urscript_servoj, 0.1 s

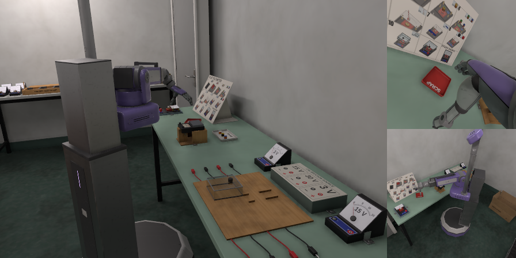R joints -33 83 57 -37 -83 93, 575 213 133, 1 1 -100, 58 -81 0, 93, tips 15 -23 116, 21 116 111, 4 118 115, -13 119 111, -29 114 89. Torso joints 696. Base. Camera -778 -1274 606, 67 68 -31, 71 -71 -4
servoj([-0.5787, 1.4548, 0.057, -0.6493, -1.4451, 1.6158])
rq_move(0)
set_thumb([0.015, -0.023, 0.116])
set_index([0.021, 0.116, 0.111])
set_middle([0.004, 0.118, 0.115])
set_ring([-0.013, 0.119, 0.111])
set_little([-0.029, 0.114, 0.089])
set_torso([0.696])
set_base([0.000, 0.000, 0.0000])

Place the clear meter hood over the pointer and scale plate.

servoj([-0.4658, 1.4478, 0.033, -0.6486, -1.4421, 1.6130])
set_thumb([0.015, -0.023, 0.115])
set_base([0.000, 0.000, -0.0001])
